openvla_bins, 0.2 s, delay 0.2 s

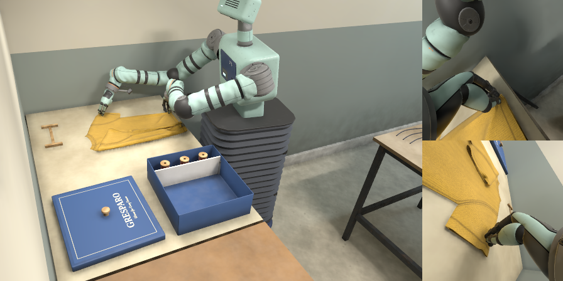R -531 -136 1779, -42 74 52, -22 47 -85, 0, tips 12 42 104, 18 46 106, 3 39 106. L -217 -149 1852, -8 83 55, 50 51 -70, 0, tips 14 -36 103, 18 -47 105, 2 -45 103. Base. Camera 923, 8 -83 -55

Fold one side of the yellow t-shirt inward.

130 124 126 128 138 124 0 128 128 128 128 129 129 128 128 128 128 128 128 128 128 128 0 128 128 128 128 128 128 128 128 128 128 128 128
